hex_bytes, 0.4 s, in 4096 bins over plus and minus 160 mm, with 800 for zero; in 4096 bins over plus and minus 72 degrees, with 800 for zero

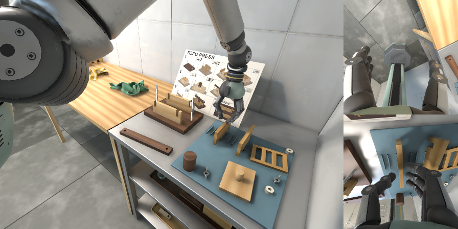R 220 380 557, -6 99 -16, 78 -5 -62, 21, tips 0 -20 145, 23 19 147, 0 18 147, -23 19 147. L -498 295 584, 0 100 0, 97 0 22, 126, tips 0 76 145, 23 -74 147, 0 -74 147, -23 -74 147. Base. Camera 483, 0 55 83, 100 0 0

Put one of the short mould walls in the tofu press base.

81C80383780080C7FFD41800800800800800800800800800800800800800800800800800800000800800800800800800800800800800800800800800800
